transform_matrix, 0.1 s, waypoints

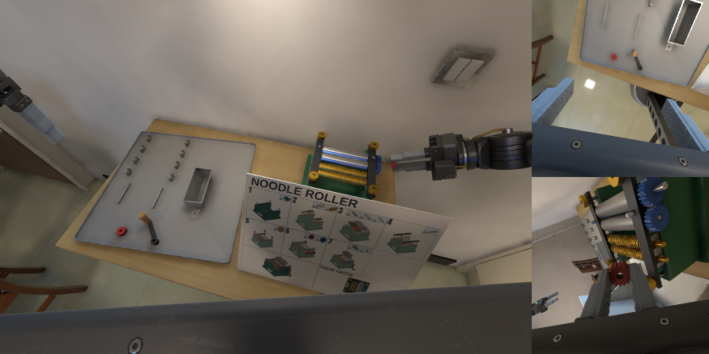R 466 -369 200, 28 81 -51, -26 -45 -86, 24. L 422 399 396, 0 0 -100, -17 -98 0, 110. Base. Head -3 56. Camera 121 -4 672, 56 -3 -83, -5 -100 0
right matrix: 0.923 -0.262 0.281 0.466 -0.374 -0.447 0.813 -0.369 -0.088 -0.855 -0.511 0.200; gripper: 0.024
left matrix: 0.985 -0.173 0.000 0.422 -0.173 -0.985 -0.002 0.399 0.001 0.002 -1.000 0.396; gripper: 0.110
base: 0.000 0.000 0.000
head: -0.055 0.977

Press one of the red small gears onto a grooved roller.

right matrix: 0.944 -0.067 0.323 0.467 -0.329 -0.102 0.939 -0.398 -0.030 -0.993 -0.119 0.134; gripper: 0.000
left matrix: 0.985 -0.173 0.000 0.423 -0.173 -0.985 -0.002 0.398 0.000 0.002 -1.000 0.396
head: -0.068 0.977
